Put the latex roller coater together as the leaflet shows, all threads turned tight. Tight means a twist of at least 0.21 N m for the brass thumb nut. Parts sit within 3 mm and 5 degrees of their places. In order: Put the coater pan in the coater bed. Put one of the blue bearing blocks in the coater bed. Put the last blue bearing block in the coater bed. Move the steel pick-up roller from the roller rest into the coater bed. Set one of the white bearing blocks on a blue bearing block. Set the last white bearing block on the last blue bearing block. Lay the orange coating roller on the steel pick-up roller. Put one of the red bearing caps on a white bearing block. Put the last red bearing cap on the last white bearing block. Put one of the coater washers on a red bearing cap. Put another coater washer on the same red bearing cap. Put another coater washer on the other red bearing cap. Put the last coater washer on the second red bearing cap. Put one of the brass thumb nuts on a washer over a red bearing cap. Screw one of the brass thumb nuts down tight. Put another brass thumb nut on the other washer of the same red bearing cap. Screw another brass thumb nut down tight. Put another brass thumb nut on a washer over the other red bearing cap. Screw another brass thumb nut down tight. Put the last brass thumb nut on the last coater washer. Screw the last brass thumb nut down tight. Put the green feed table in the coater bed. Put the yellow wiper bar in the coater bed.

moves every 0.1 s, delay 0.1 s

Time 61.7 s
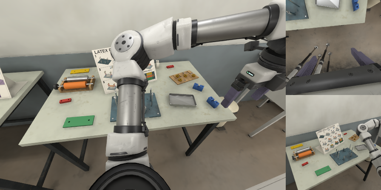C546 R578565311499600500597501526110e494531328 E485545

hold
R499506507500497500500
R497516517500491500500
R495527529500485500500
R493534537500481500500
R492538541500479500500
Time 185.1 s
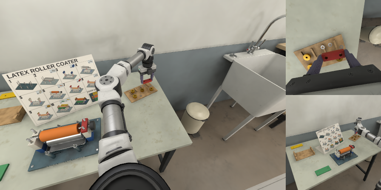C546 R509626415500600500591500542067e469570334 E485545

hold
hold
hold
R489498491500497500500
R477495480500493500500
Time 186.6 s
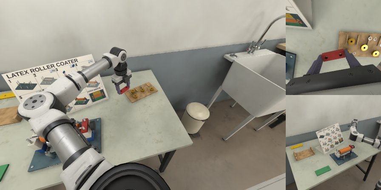C546 R467617378500600500562500578067e422565298 E485545

R455491461500486500500
R455491460499486500500e477500452
R455491461499486500500e481500453
R456492462500486500500
R455492461500486500500
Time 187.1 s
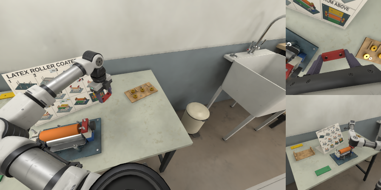C546 R445613359500600500541500591067e410564273 E485545

R455491461499486500500
R455491461499486500500
R456491461499486500500
R456491461500486500500
R455491461500486501500
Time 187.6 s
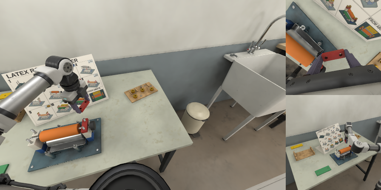C546 R422608339500600500518500598067e407562249 E485545

R455491461500486501500
R455491461499485500500
R456491461499485500500
R456492461500486500500
R457492462500487500500e509485470
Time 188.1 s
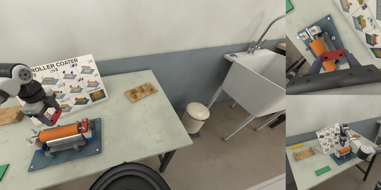C546 R400604319500600499492501600067e409561230 E485545

R460492465500488500500e510482474
R469493473499490501500
R479497481500493501500
R489501490
R496505497500499500500
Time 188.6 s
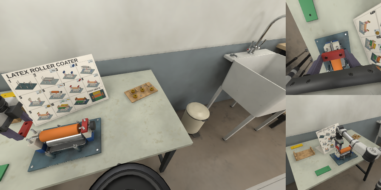C546 R384601305499600499475500597067e412556221 E485545

R500507500
R501507501
R500505500
R500503500
hold
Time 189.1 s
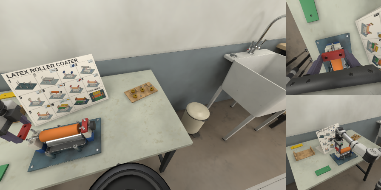C546 R383604305499600499475501597067e412557221 E485545

hold
hold
R501501500
R503502500
R504504501501500499500
R504504501
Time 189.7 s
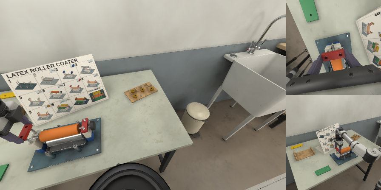C546 R384605305500600500475500597067e412558221 E485545

R503505500
R501505500
R500506500
R500506500
R500506500
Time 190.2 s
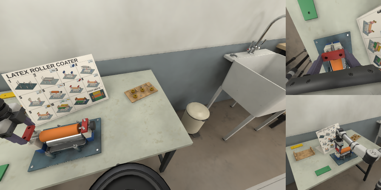C546 R385608305500600500475500597067e412559220 E485545

R500506500
R500506500
R500506500
R500506500
R500506500
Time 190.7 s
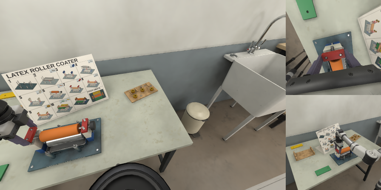C546 R385611305500600500475500597067e411561220 E485545

R500506500
R500506500
R500506500
R500506500
hold
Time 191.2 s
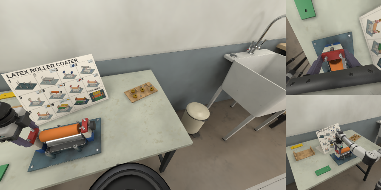C546 R385614305500600500475500597067e411563220 E485545

hold
R500501500500501500510
R500501500500501500509
R500501500500500500500
hold
hold
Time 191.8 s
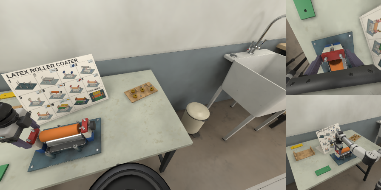C546 R385615305500600500475500597077e411563220 E485545

hold
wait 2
R500492500
R500483500
R500470500
R502462501500500500460
